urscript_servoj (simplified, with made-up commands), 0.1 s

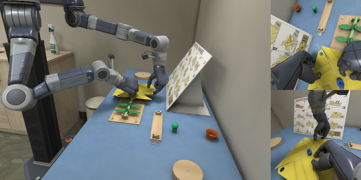R joints 65 31 -93 103 44 -47 41, 466 -25 827, -5 67 -74, 100 8 1, 1, tips 15 35 124, 16 59 126, 7 43 74, -9 40 66, -22 39 59. L joints -4 77 -82 36 76 -80 4, 569 -2 831, -44 32 -84, -68 50 54, 14, tips 15 -26 124, 15 -68 125, 6 -43 74, -10 -40 66, -22 -39 60. Torso joints 540. Base. Camera 617 -838 1182, -14 91 -39, 99 17 3
right: servoj([1.1343, 0.5374, -1.6291, 1.8050, 0.7626, -0.8180, 0.7111])
right: rq_move(251)
right: set_thumb([0.015, 0.035, 0.124])
right: set_index([0.016, 0.059, 0.126])
right: set_middle([0.007, 0.043, 0.074])
right: set_ring([-0.009, 0.040, 0.066])
right: set_little([-0.022, 0.039, 0.059])
left: servoj([-0.0715, 1.3500, -1.4289, 0.6330, 1.3229, -1.4004, 0.0688])
left: rq_move(217)
left: set_thumb([0.015, -0.026, 0.124])
left: set_index([0.015, -0.068, 0.125])
left: set_middle([0.006, -0.043, 0.074])
left: set_ring([-0.010, -0.040, 0.066])
left: set_little([-0.022, -0.039, 0.060])
set_torso([0.540])
set_base([0.000, 0.000, 0.0000])

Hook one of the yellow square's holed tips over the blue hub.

right: servoj([1.1315, 0.5345, -1.6325, 1.7995, 0.7554, -0.8204, 0.7123])
right: rq_move(227)
right: set_thumb([0.013, 0.029, 0.126])
right: set_index([0.015, 0.064, 0.127])
right: set_middle([0.006, 0.044, 0.074])
right: set_little([-0.021, 0.039, 0.059])
left: servoj([-0.0520, 1.3624, -1.4223, 0.6866, 1.3209, -1.4287, 0.0999])
left: rq_move(230)
left: set_thumb([0.015, -0.031, 0.124])
left: set_index([0.015, -0.063, 0.125])
left: set_little([-0.021, -0.039, 0.060])
